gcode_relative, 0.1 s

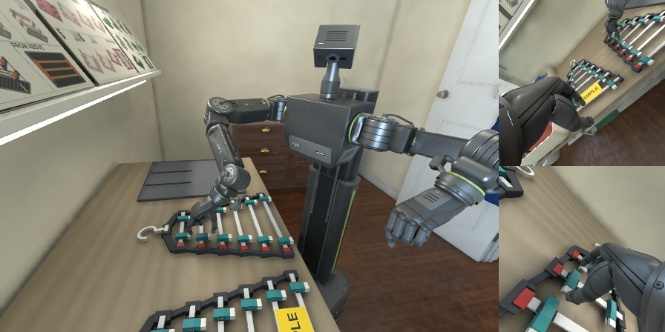R 577 -24 43, 4 -2 -100, 89 -46 4, 36, tips 13 6 105, 12 73 106, 6 36 62, -8 34 55, -18 33 50. L 382 414 223, 0 0 -100, -86 50 0, 14, tips 12 -21 105, 13 -58 105, 6 -36 62, -8 -34 55, -18 -33 50. Base. Camera 823 479 523, -59 -69 -42, -77 63 4

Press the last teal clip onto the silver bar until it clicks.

T1 G91 G1 X6.6 Y-4.1 Z0.6 A-0.6 B-0.9 C0.2 S36.0
